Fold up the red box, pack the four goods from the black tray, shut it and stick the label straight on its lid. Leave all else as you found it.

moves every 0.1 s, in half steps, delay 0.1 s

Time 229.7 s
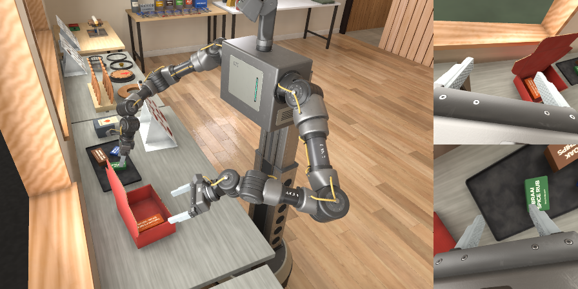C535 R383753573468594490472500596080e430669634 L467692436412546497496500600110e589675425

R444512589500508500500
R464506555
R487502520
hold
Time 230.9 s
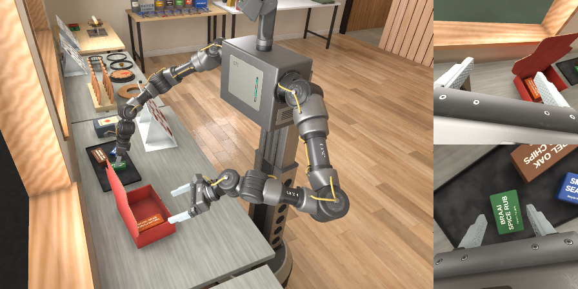C535 R372769590467594492478500598072e432672637 L467692435412547497496500600110e589675425

R500546500
R500528500
hold
hold
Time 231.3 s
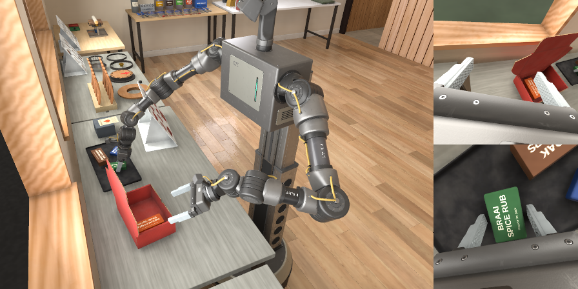C535 R372777590467594492478500598072e434677631 L467692436412546497496500600110e589675425

R500500500500500500460
R500500500500500500460
R500500500500500500460
R500498500500500500460
R500500500500500500490
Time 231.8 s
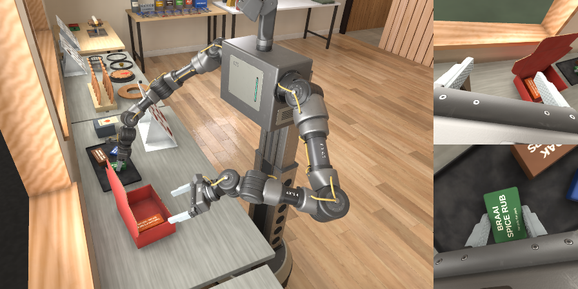C535 R372777590466594492478500598054e434677631 L467692436411546497496500600110e589675425

R500500500500500500490
R502492500500500500490
R502456500
R500422500
R498434500
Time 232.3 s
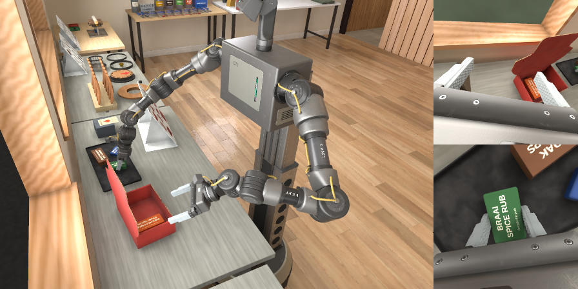C535 R373776590467594492478500597054e434675634 L467692435412546497496500600110e589675425

hold
hold
R500500500
hold
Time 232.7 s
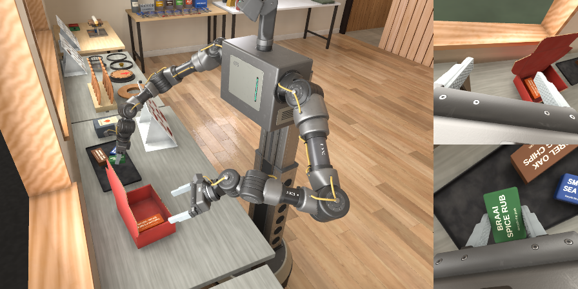C535 R373766590466594492478500598054e433672638 L467692436411546497496500600110e589675425

hold
hold
hold
R508464487500496500500 L500500500
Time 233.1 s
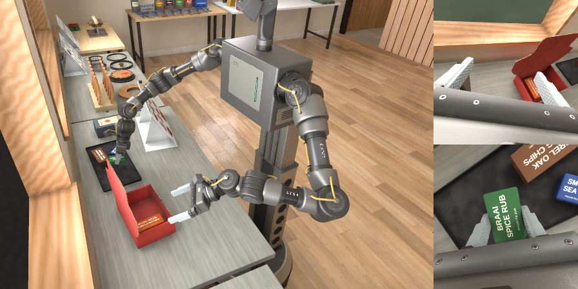C535 R373766590466594492478500598054e433672638 L467692436412546497496500600110e589675425

R517434470500492500500e485470516
R535438442500490500500e486478500
R555466417500490500500e492500475
R563482400500490500500e495514455
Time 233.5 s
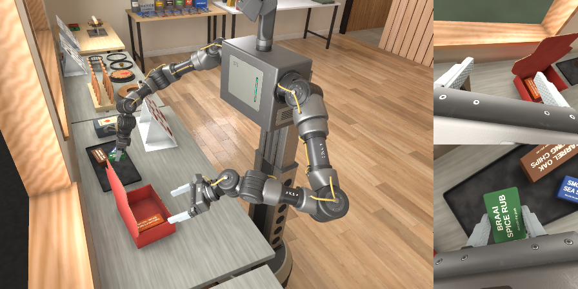C535 R375758586466594491474500597054e431668640 L467692436412546497496500600110e589675425

R562486398500490500500
R562486398500490500500
R563486400500490500500
R564488398500490500500
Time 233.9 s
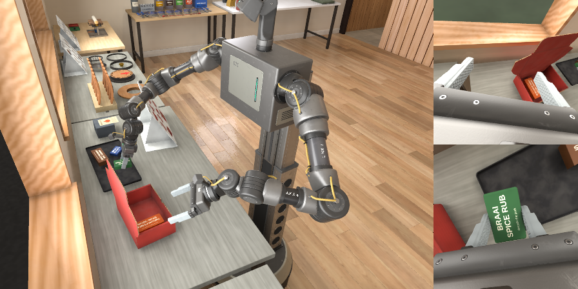C535 R388754566467594489467500595054e430671630 L467693435412546497496500600110e589675425

R562492398500490500500e500516419
R560496398500490498500e503512413
R560498398500490498500e509512412
R562498398500490500500e515514409
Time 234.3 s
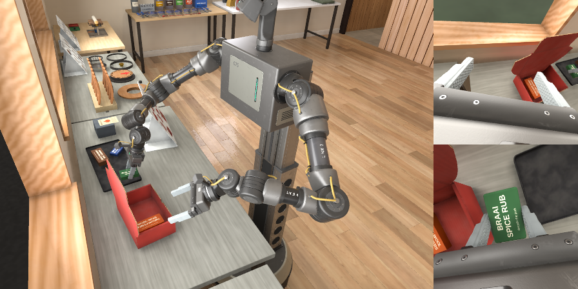C535 R401752545468594486461500592054e430675614 L467692436411546497496500600110e589675425

R562498398500490502500e520512408
R562498398500490500500e522508406
R562498398500488500500e526504407
R559496400500488500500e532500408
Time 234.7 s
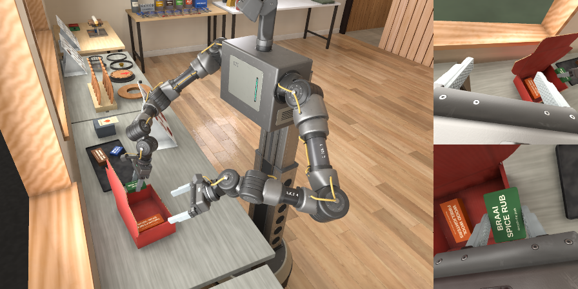C535 R413752523469594484454500589054e434677594 L467692436412546497496500600110e589675425

R557498399500490500500e536496408
R553514401500494500500e542496407
R546536408500496500500e549500412
R529562429e553506431
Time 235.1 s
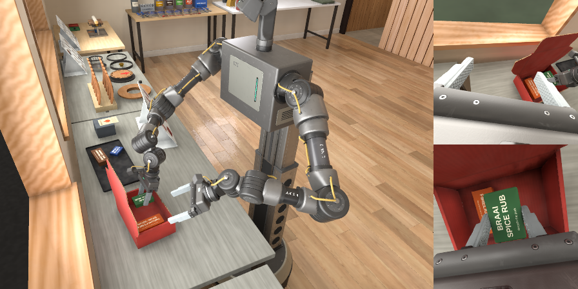C535 R427753500471594482447500585054e442677574 L467693436412546497496500600110e589675425

R517582456e552514449
R507576483e541516470
R501556496498500502514
R498530502
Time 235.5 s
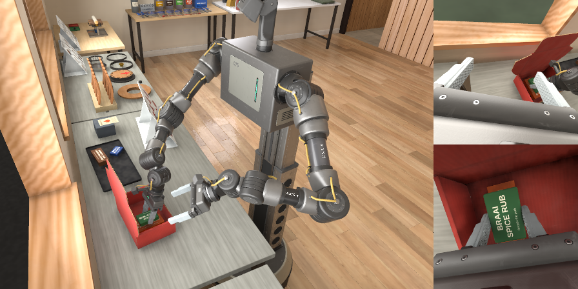C535 R431767489471594483446499584054e453679561 L467693435412546497496500600110e589675425

hold
R498502502
hold
hold
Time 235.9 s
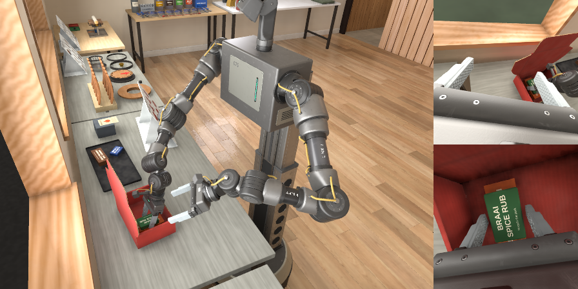C535 R431771489471594482447500585068e455680561 L467692436411546497496500600110e589675425

hold
hold
R502500500e504514513
Re513530522
Re518538527
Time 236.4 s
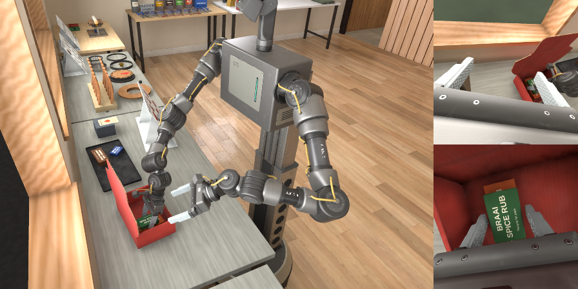C535 R431771489471594482446500584068e455681561 L467692436412546497496500600110e589675425

Re523536526
Re525536524
Re529534521
Re532534519
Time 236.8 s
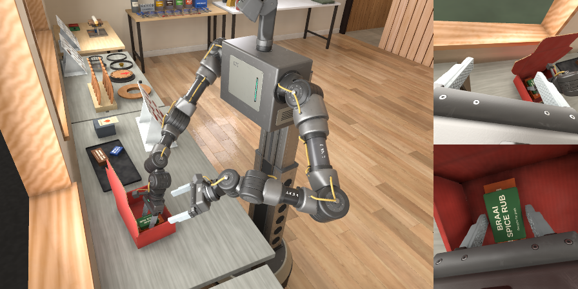C535 R431771489471594482447500585068e459688566 L467692436411546497496500600110e589675425

Re534530515
Re531526511
hold
hold
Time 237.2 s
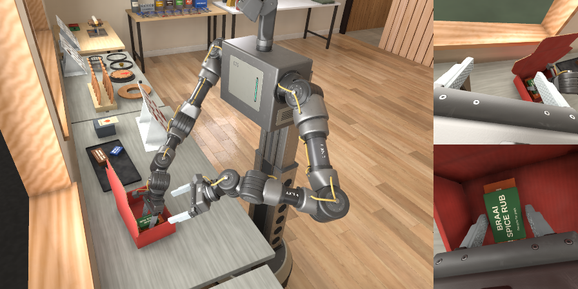C535 R431771489471594482447500585068e466695569 L467692436411546497496500600110e589675425

hold
hold
R505458505497500504500
R509416507495500509500
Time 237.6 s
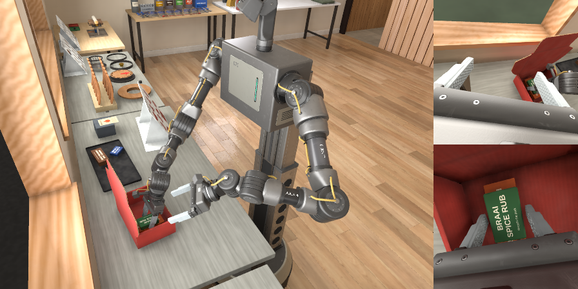C535 R431771489471594482447500585068e466695569 L467692436412546497496500600110e589675425

R511406510487500520500
R508416513482500528500
R491426535483506522500
R469430558488514510500
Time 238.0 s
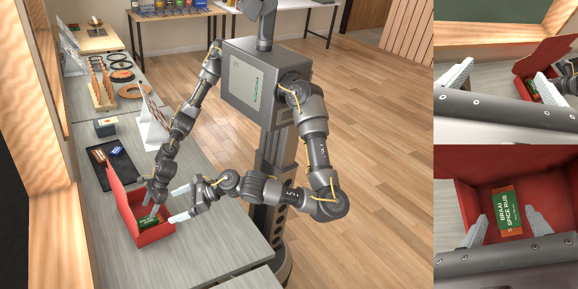C535 R433756490462589476447500585068e464699581 L467692436411546497496500600110e589675425

R453430574491520505500
R448430579492522503500
R447430583492524501500
R447430583492524501500
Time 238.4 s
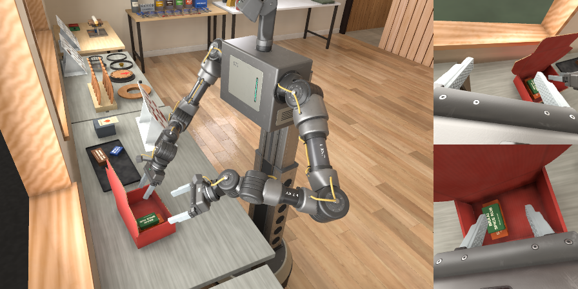C535 R425739504451583473457504590068e461702595 L467692436411546497496500600110e589675425

R445430583492522501500
R445430583493522503500
R446430581493522503500
R446428581494522501500
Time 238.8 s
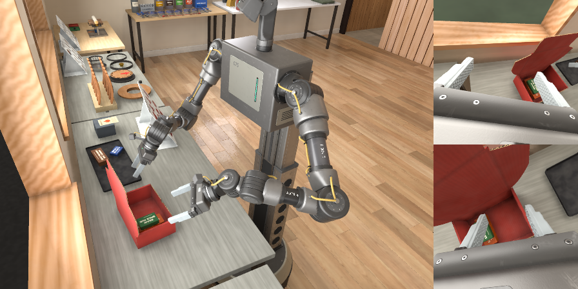C535 R414725522447581476472510595068e465706604 L467692436411546497496500600110e589675425

R447430583492524501500
R447428583492524503500
R445428583493522503500
R443432583494524501536e492494487
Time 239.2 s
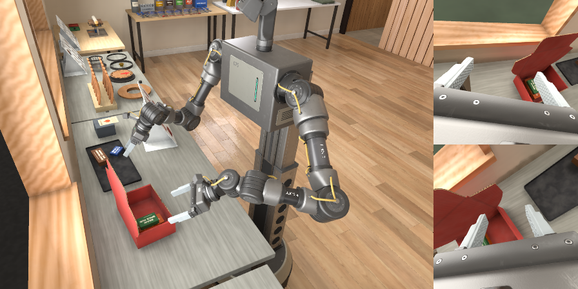C535 R403710539443580480487515598068e468708605 L467692436411546497496500600110e589675425

R439444584494528497500e479488489
R435464585497530493500e466482499
R427482586499534490500e454476511
R423498586502536488500e447470518
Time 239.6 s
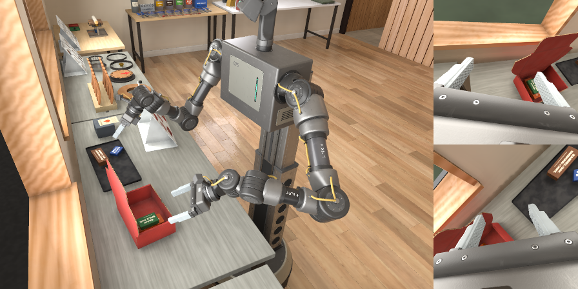C535 R393699554441580486503519598079e465706603 L467692436411546497496500600110e589675425

R420506587502538486500
R423508586502540486500
R425506584502538486500
R425504584502538484500
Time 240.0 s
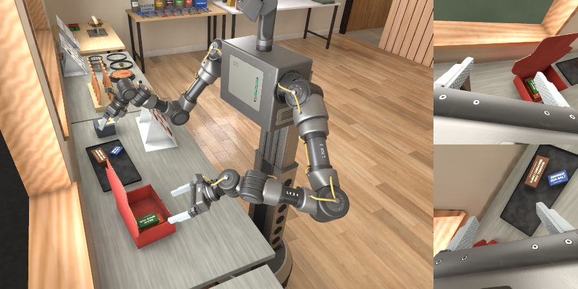C535 R375699574449586503533517593104e454699607 L467692436412546497496500600110e589675425

R425506582502538484500
R425506584502538486500
R425506584502538486500
R425504584502538486500
